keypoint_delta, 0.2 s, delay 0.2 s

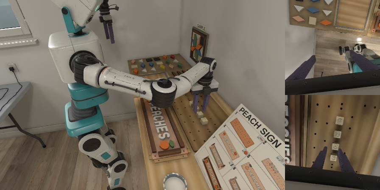R 260 575 672, -1 100 0, 99 1 14, 40. L -262 314 1205, 0 100 0, 41 0 -91, 128. Base. Camera 635, -4 56 82, 100 8 0

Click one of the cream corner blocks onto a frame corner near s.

R509506509502500500502498500 L500500500 B500500500
